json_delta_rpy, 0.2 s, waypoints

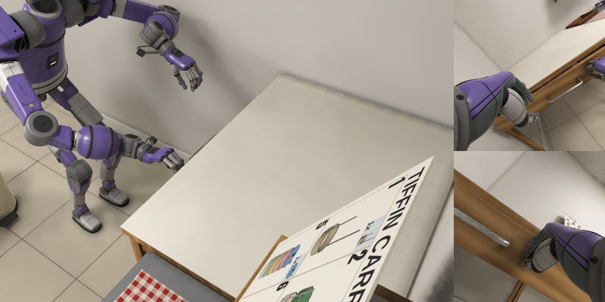R 701 -69 734, 82 0 -57, 57 0 82, 4, tips 15 37 124, 21 57 125, 4 57 125, -13 57 122. L 557 168 888, 28 0 -96, -96 0 -28, 25, tips 15 -27 124, 21 -67 126, 4 -67 125, -13 -67 122. Base. Camera 1400 -783 1744, -43 59 -68, 83 56 -3

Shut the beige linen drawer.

{"right": {"position": {"x": 18.0, "y": 0.0, "z": 0.0}, "rotation": {"roll": -0.1, "pitch": 0.2, "yaw": 0.1}, "grip": 0.07, "thumb": {"thumb_x": 0.4, "thumb_y": 0.2, "thumb_z": -0.2}, "index": {"index_x": -0.3, "index_y": 0.2, "index_z": -0.2}, "middle": {"middle_x": -0.8, "middle_y": 4.0, "middle_z": 1.3}, "ring": {"ring_x": 0.0, "ring_y": 0.6, "ring_z": 0.0}}, "left": {"position": {"x": 0.4, "y": 0.0, "z": -0.4}, "thumb": {"thumb_x": 0.1, "thumb_y": 0.2, "thumb_z": 0.0}, "index": {"index_x": 0.0, "index_y": 0.5, "index_z": 0.0}, "middle": {"middle_x": 0.0, "middle_y": 0.5, "middle_z": 0.0}, "ring": {"ring_x": 0.0, "ring_y": 0.4, "ring_z": 0.0}}, "base": {"forward": 0.1, "left": 0.0, "turn_left": 0.0}}
